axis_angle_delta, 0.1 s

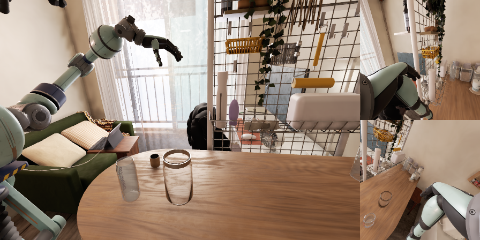R 377 70 596, 0 0 -100, 100 0 0, 96, tips 15 -12 123, 21 106 124, 4 106 125, -13 107 122. L 530 490 489, 51 -23 -83, -68 -69 -22, 88, tips 15 4 125, 21 -98 126, 4 -99 125, -12 -100 122. Camera 692 -226 485, -17 92 -34, 98 16 -6

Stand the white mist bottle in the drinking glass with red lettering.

right position: 0.0 0.0 0.0
left position: 2.0 0.3 -1.3; rotation: -0.48 -0.47 0.74 10.1; gripper: 8.9; thumb: 0.0 0.2 0.0; index: 0.0 0.0 0.0; middle: 0.0 0.0 0.0; ring: 0.0 0.2 0.0
